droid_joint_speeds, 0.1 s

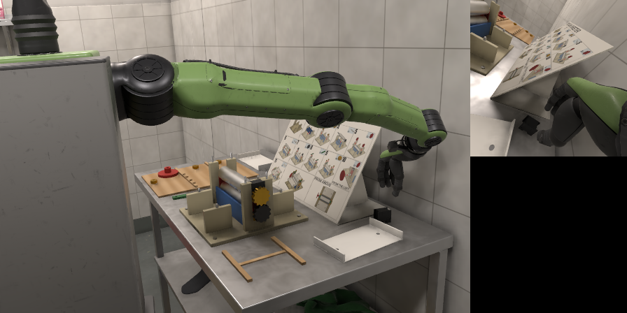R joints -48 83 26 62 85, 225 -762 111, 9 0 -100, 99 -4 9, 39, tips 15 20 124, 21 74 126, 4 74 125, -13 74 121. Torso joints 756. Base. Camera -725 -158 533, 94 -19 -28, -22 -97 -6

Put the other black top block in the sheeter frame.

[0.00, 0.01, -0.01, 0.02, 0.01, 0.59, 0.000, 0.000, 0.000, 0.000, 0.000, 0.000, 0.000, 0.000, 0.000, 0.000, 0.000, 0.000, -0.100, 0.000, 0.000, 0.00]
